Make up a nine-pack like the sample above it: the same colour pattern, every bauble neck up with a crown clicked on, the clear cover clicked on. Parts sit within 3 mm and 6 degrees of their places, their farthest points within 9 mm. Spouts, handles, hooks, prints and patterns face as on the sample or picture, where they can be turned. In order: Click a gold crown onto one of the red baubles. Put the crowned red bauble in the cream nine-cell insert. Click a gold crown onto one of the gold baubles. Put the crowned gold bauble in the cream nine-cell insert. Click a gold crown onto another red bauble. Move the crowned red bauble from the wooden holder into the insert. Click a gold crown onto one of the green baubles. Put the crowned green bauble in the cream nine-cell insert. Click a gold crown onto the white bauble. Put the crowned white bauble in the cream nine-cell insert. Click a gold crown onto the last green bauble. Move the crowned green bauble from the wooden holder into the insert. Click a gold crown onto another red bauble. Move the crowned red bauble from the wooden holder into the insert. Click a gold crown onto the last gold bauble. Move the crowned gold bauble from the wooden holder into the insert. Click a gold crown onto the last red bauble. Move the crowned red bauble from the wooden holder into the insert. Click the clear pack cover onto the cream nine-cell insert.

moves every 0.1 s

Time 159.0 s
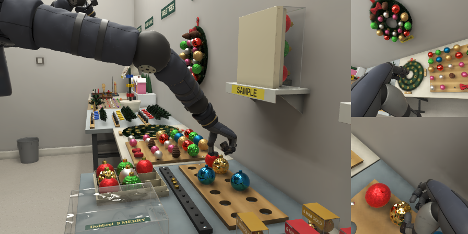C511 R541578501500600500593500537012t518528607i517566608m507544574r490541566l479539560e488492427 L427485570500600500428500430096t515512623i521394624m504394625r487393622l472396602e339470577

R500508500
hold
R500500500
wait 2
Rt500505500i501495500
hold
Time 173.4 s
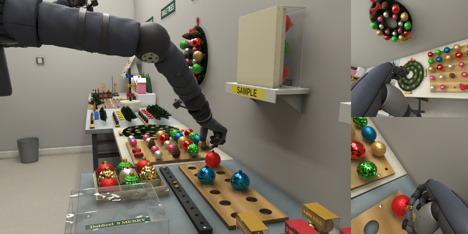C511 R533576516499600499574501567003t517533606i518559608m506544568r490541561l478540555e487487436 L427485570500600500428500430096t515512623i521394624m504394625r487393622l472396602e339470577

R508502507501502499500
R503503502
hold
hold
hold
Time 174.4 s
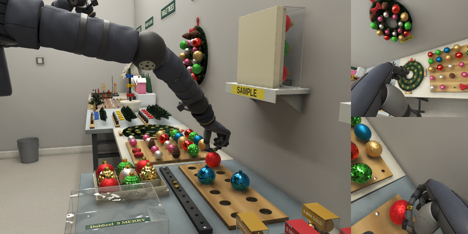C511 R536579518500600500575500566003t517533606i518558608m506544568r490541561l478540555e485491440 L427485570500600500428500430096t515512623i521394624m504394625r487393622l472396602e339470577

R500501500
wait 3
Rt500501500i500499500
Rt500499500i500501500
Rt500497500i500502500
Rt500496500i500503500
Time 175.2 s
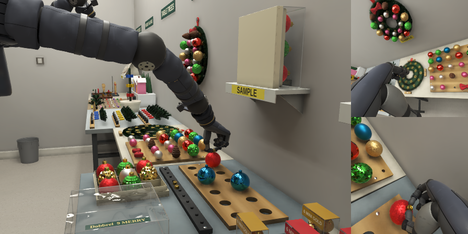C511 R536579518500600500575500566004t517533606i518559608m506544568r490541561l478540555e485491441 L427485570500600500428500430096t515512623i521394624m504394625r487393622l472396602e339470577

hold
R500499500t500501500i499503500m500500502r500500502l500500501
R499494500t500501500m500500504l500500502
R500489500m500499504r500500502
R500488499m500500502r500500502l500500502
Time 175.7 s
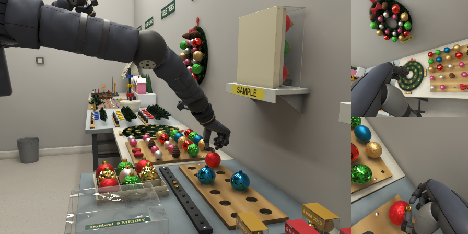C511 R536577518500600500575500566008t517531606i518564608m506544572r490541563l478540557e485490440 L427485570500600500428500430096t515512623i521394624m504394625r487393622l472396602e339470577

R500490499500502500500m500500502r500500502
R499494500499514501500m500500502r500500502e499497502
R500497500499528501500l501500501e496501511
R499500501500535500500
R500500500500534499500l501499501
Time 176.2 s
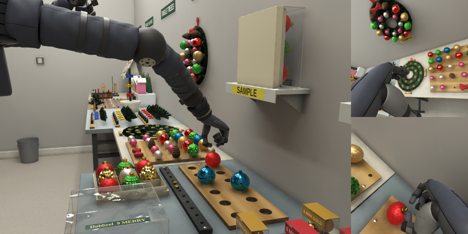C511 R536574518499600500593501537008t517530606i518564608m506543574r490541565l478540559e484489443 L427485570500600500428500430096t515512623i521394624m504394625r487393622l472396602e339470577

R499500500500522499500
R500499500
hold
hold
Rt501504500i501495499
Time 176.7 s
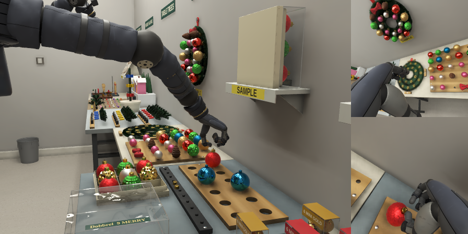C511 R536574518500600500598500519008t517530606i518564608m506543574r490541566l479539559e483490447 L427485570500600500428500430096t515512623i521394624m504394625r487393622l472396602e339470577

Rt500505500i501494499
hold
Ri501495500
Rt500501500i500495500
Rt500502500i500495500
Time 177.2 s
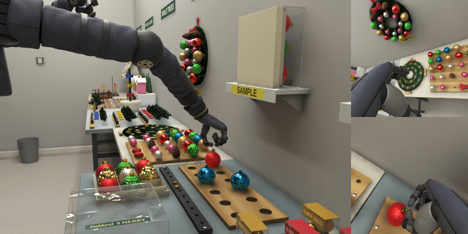C511 R536574518500600500598500519000t517535606i519556608m506543574r490541566l479539559e483490447 L427485570500600500428500430096t515512623i521394624m504394625r487393622l472396602e339470577

Rt500502500i500495500
Rt500503500
R500501500t500503500
R500504500t500504500
R500508500t500505500
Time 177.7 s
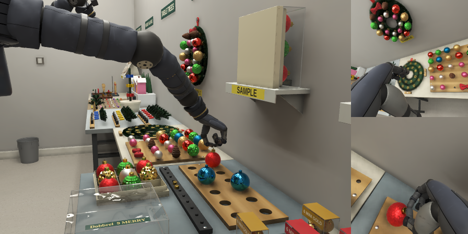C511 R536575518500600500598500519000t517539607i519552608m506543574r490541566l479539559e482490447 L427485570500600500428500430096t515512623i521394624m504394625r487393622l472396602e339470577

R500511500t500501499i500498499
R500513499t501503498i501495497m500500498r500500499l500500499
R500517498t502506497i502491495m500500497r500500497l500500497
R500520498t501503500i501495498m500500497
R499519499t501502501m500500497r500500497
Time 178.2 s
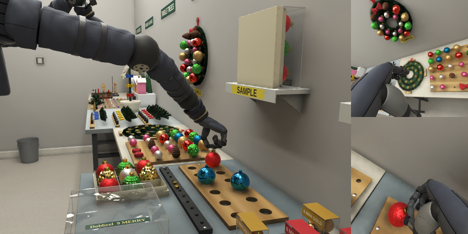C511 R537577518501600501598499519000t517541603i519551607m506543571r490541563l478539557e481493448 L426485569500600500428500430096t515512623i521394624m504394625r487393622l472396602e339470577

hold
hold
R499510499l501501500
R499502499t501499503i499500500m500500501r500500501l501500500
R499497499t501492504i499508501m500500502r500500502l500500502e503491497
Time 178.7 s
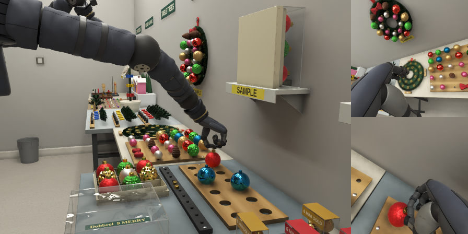C511 R536577518500600500598500519000t517541604i519551607m506543569r490541562l479540556e482492447 L427485570500600500428500430096t515512623i521394624m504394625r487393622l472396602e339470577

R499494499t500488504i498514501m500499503r500501503
R499493499t500487504i498513501m500499503r500500502
R499496499t500490502m500500502r500500502l500500502
Rt500496499m500501502
Rt500500498
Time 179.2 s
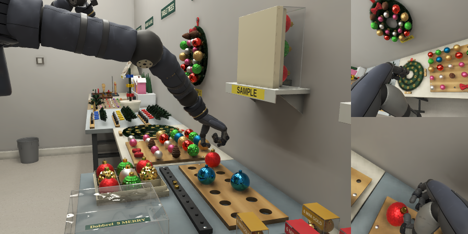C511 R536575518500600500598500519013t517526608i517566608m506543573r490541565l478539559e482489447 L427485570500600500428500430096t515512623i521394624m504394625r487393622l472396602e339470577

hold
Rl501500500
R500499500500499500500
R499501501500494500500
R499504501500488500500
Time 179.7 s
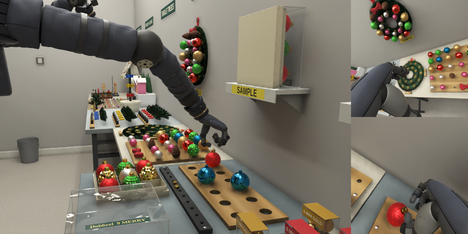C511 R536575518500600500597500522012t517528606i517566608m506543574r490541566l479539559e483489446 L427485570500600500428500430096t515512623i521394624m504394625r487393622l472396602e339470577

R499506500500485500500
R500507500500486500500
R499509500500492500500
R499511500
R499507500
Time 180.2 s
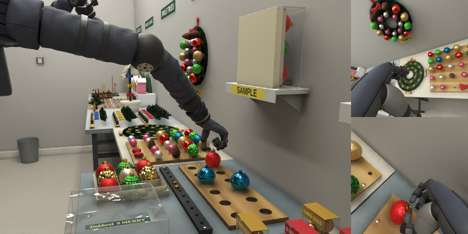C511 R536578518500600500592500540012t517528606i517566608m506543574r490541566l479539559e483492444 L427485570500600500428500430096t515512623i521394624m504394625r487393622l472396602e339470577

hold
hold
hold
Rt500505500i501494499
hold
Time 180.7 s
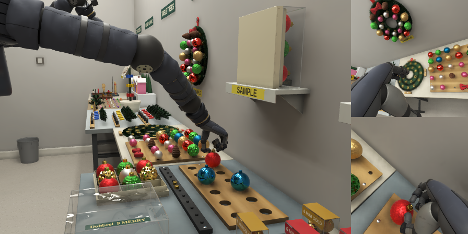C511 R536580518500600500592500540011t517528606i517565608m506543574r490541566l479539559e483492444 L427485570500600500428500430096t515512623i521394624m504394625r487393622l472396602e339470577

Ri501495500
R500500500i500495500
Rt500501500i500495500
Rt500502500i500495500
Rt500500499i500499499
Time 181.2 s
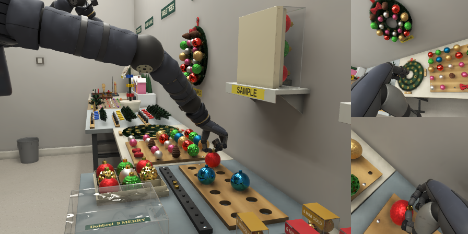C511 R536580518500600500592500539003t517532606i518558608m507543574r490541566l479539559e483492444 L427485570500600500428500430096t515512623i521394624m504394625r487393622l472396602e339470577

Rm500500497r500500498l500500498
R499497499t501503499i501497499r500500497
R498490498500499500500m500500497l500500497
R491486490m500500497r500500497
R479488478501497500500t500502499i500497498l500501498e514478468
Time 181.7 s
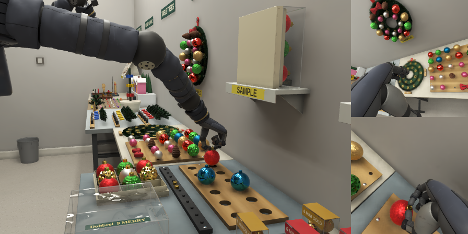C511 R535577517500600500592500540002t518533606i519557609m507544571r490541563l479539557e485489440 L427485570500600500428500430096t515512623i521394624m504394625r487393622l472396602e339470577

R469491468501495500500m500500498
R463493463501494500500
R461494460501493499500
R461495460501492499500e503492450
R461496461501492500500e500493453
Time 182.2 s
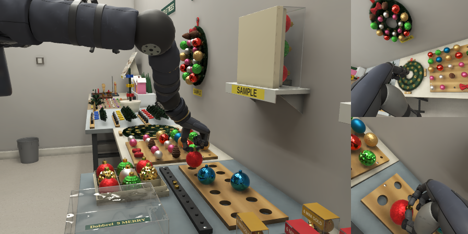C511 R516573497502600502586497550002t518533606i518558608m507544568r490541561l478540555e490482415 L427485570500600500428500430096t515512623i521394624m504394625r487393622l472396602e339470577

R460496460501492500500e497495454
R460496460501492500500e494498454
R461495461501492499500e491498454
R462496461501493499500e489499459
R463497463500494500500e486503457
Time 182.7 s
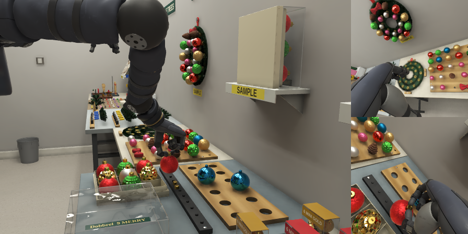C511 R495570475504600505578494562002t518533606i518558608m507544568r490541561l478540555e487480391 L427485570500600500428500430096t515512623i521394624m504394625r487393622l472396602e339470577

R470500470500496500500e486508466
R481504480500498500500
R490506490
hold
R500502500
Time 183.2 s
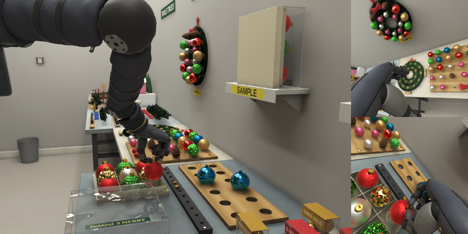C511 R486571466503600505576494565002t518533606i518558608m507544568r490541561l478540555e483482380 L427485570500600500428500430096t515512623i521394624m504394625r487393622l472396602e339470577

hold
hold
hold
R500508500500500502500
R500516499499501503500
